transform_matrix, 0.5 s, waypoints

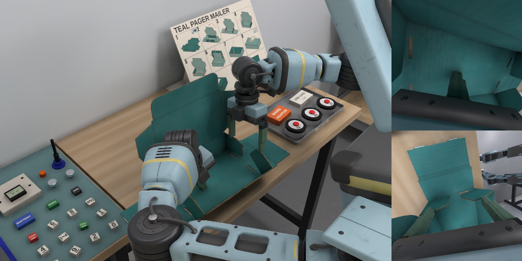R 518 -87 88, -17 10 -98, -98 9 18, 108. L 529 86 15, -2 -35 -94, -9 -93 35, 0. Base. Camera 0 658 824, 55 -56 -62, -71 -70 1
right matrix: -0.102 -0.980 -0.170 0.518 -0.991 0.087 0.097 -0.087 -0.081 0.179 -0.981 0.088; gripper: 0.108
left matrix: 0.996 -0.088 -0.021 0.529 -0.089 -0.932 -0.352 0.086 0.012 0.352 -0.936 0.015; gripper: 0.000
base: 0.000 0.000 0.000

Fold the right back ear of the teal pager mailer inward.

right matrix: -0.103 -0.989 -0.111 0.521 -0.991 0.093 0.091 -0.087 -0.080 0.119 -0.990 0.072; gripper: 0.093
left matrix: 0.996 -0.083 -0.031 0.528 -0.089 -0.937 -0.339 0.086 -0.001 0.340 -0.940 -0.007
